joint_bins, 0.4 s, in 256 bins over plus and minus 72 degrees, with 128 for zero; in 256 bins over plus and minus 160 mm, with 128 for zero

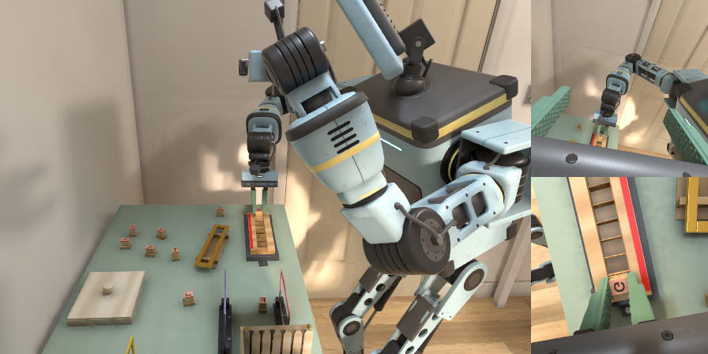R joints 102 69 -98 130 -101 60 -14, 379 -235 54, 9 31 -95, 96 -26 0, 19. L joints 105 24 -30 85 -54 83 -29, 464 59 530, -25 -94 -22, -97 25 2, 110. Torso joints 437. Base. Camera 737 743 651, -32 -85 -42, -94 34 4

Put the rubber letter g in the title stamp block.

130 127 124 127 127 126 127 22 127 128 128 128 128 128 128 255 129 128 128 128
